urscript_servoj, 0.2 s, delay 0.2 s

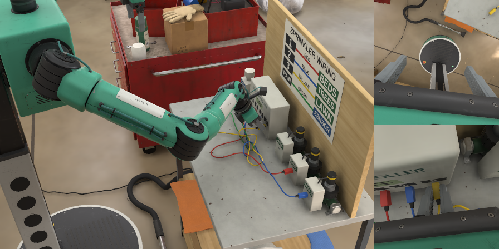R joints 59 36 -78 81 35 -61 65, 749 -254 56, 56 -10 -83, -17 -98 0, 13. L joints 101 39 -80 124 -74 99 -93, 430 123 391, 0 0 -100, 0 -100 0, 110. Torso joints 767. Base. Camera -28 -1411 1167, 30 72 -62, 91 -41 -4
servoj([1.0235, 0.6362, -1.3597, 1.4156, 0.6028, -1.0731, 1.1375]) # right
rq_move(225) # right
servoj([1.7586, 0.6811, -1.4039, 2.1679, -1.2895, 1.7218, -1.6208]) # left
rq_move(0) # left
set_torso([0.767])
set_base([0.000, 0.000, 0.0000])

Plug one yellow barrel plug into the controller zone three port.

servoj([1.0241, 0.6403, -1.3587, 1.4236, 0.6049, -1.0777, 1.1378]) # right
rq_move(177) # right
set_base([0.000, 0.000, 0.0001])
